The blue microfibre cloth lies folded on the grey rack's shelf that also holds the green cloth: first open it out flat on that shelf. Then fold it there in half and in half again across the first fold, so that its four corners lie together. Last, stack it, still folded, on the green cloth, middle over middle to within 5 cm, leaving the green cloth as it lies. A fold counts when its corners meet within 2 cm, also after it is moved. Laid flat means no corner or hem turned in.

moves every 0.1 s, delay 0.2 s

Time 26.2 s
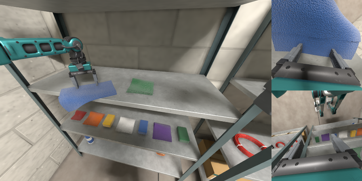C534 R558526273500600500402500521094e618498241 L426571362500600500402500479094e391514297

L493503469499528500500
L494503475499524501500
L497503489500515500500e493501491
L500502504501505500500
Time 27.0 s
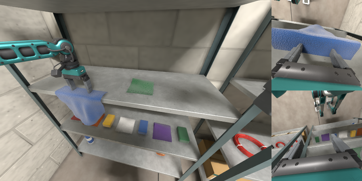C534 R558526273500600500402500521094e618498241 L425571358501600504403500523094e386516292

L510501547512498497500
L510500548516499497500e514499513
L510500548518500497500e513500512
L510500549519500496500
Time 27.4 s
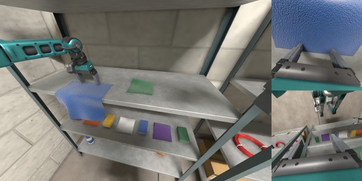C534 R558526273500600500402500521094e618498241 L428571375504598518402500520094e393516299

L510500548519500496500
L510500548519500496500
L509500543517500496500
L507500535514500497500
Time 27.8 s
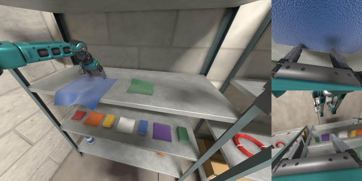C534 R558526273500600500402500521094e618498241 L433570399510588547402500520094e400518305

L504498522509500499500
L502495508504500499500
L500487497501498498500
L500480488499495497500
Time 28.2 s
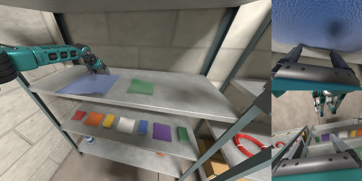C534 R558526273500600500402500521094e618498241 L435569408512580558402500520094e403520307

L501481474497488493500
L502485462494480488500e479485481
L503487455492476485500
L504488452492474484500
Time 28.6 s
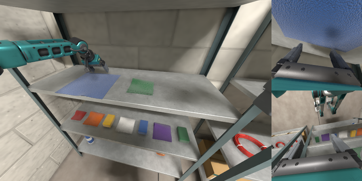C534 R558526273500600500402500521094e618498241 L436561398511581557401511502094e396515301

L503489451492474484500
L503489452492474484500
L503494453494474483500
L503500454497474482500
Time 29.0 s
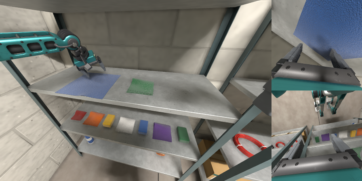C534 R558526273500600500402500521094e618498241 L438556377510585552413533462094e386514291

L502505455499474481500
L501507455501475481500
L500507456501475482500
L500507458501475482500
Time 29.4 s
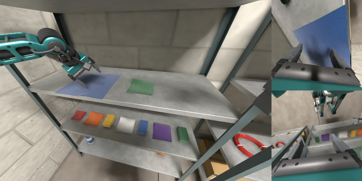C534 R558526273500600500402500521094e618498241 L438557359512583554441550436094e379518282

L501506466501479485500
L501505475500486490500
L500503487499493495500
hold
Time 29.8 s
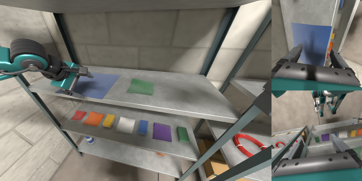C534 R558526273500600500402500521094e618498241 L439559342513579560479562424094e372527270

hold
L501500500500500500500
hold
hold
L500508499500500500481
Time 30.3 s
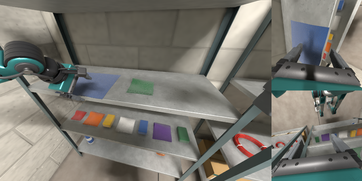C534 R558526273500600500402500521094e618498241 L439560340512579561484562423094e371528268

L500517497
L500526495
L501532495
L501528496
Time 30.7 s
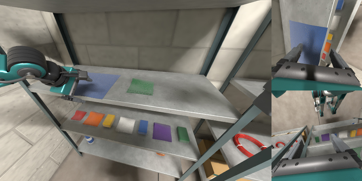C534 R558526273500600500402500521094e618498241 L439563340512579561484562423089e370529267

L500521498
L500515499
L500511499
L499506496
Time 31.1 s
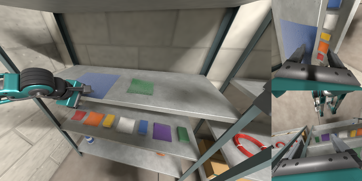C534 R558526273500600500402500521094e618498241 L439576338512579561484562423075e370532265

L498502492
L497502488
L497502486
L498502489
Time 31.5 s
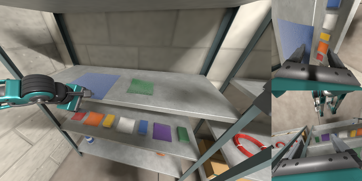C534 R558526273500600500402500521094e618498241 L439577336512578561484563424075e369533262

L499501495
L500497503
L501491509
L503487513
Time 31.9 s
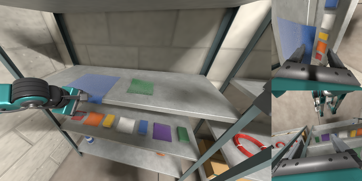C534 R558526273500600500402500521094e618498241 L438578332512578561484562423075e369534260

L503486514
L503489513
L502492509
hold
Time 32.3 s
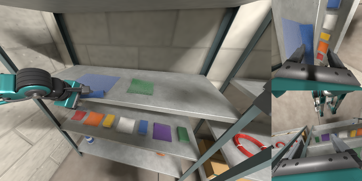C534 R558526273500600500402500521094e618498241 L439572338512579561484562423075e370531266

L500499501
L500500500
hold
hold
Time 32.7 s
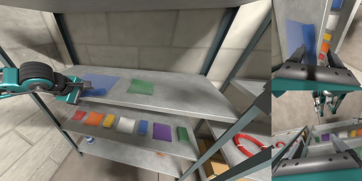C534 R558526273500600500402500521094e618498241 L439571340512579561484562423075e370531267

L500500500
hold
hold
hold
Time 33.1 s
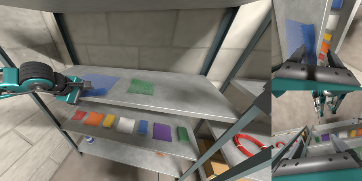C534 R558526273500600500402500521094e618498241 L439571340512579561484562423075e370531267

hold
hold
hold
L501496500
L501492502
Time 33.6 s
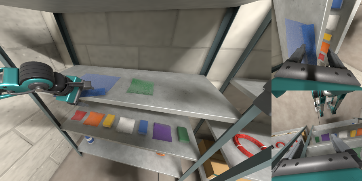C534 R558526273500600500402500521094e618498241 L439571340512579561484562423075e370531267

L503494507
L505499511
L505506511
L504512507
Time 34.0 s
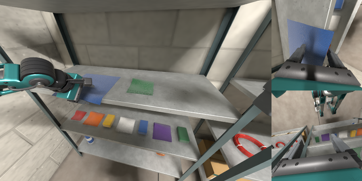C534 R558526273500600500402500521094e618498241 L441569342512579561484562423075e372529270

L502513501
L500512496
L498509491
L497506490
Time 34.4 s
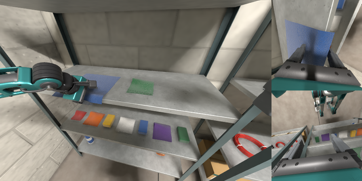C534 R558526273500600500402500521094e618498241 L442573344512579561484562423075e372529272

L497504489
L496504490
L496503490
L497502491
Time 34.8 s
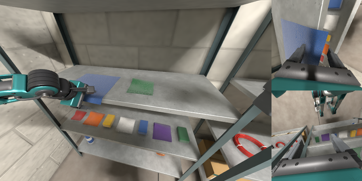C534 R558526273500600500402500521094e618498241 L441576339512579561484562423075e371531268

L498501494
L498499497
L499494498
L500490500
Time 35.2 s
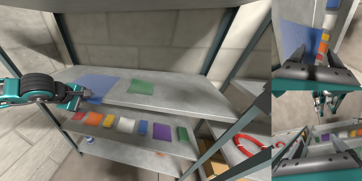C534 R558526273500600500402500521094e618498241 L439577336512579561484562423075e370532264

L501489505
L501490509
L502492510
L502495509
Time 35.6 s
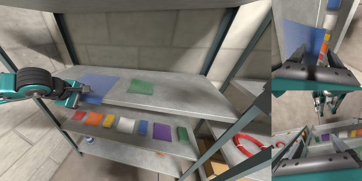C534 R558526273500600500402500521094e618498241 L439572338512579561484562423075e370531265

L501498506
hold
hold
L500501500506500499500
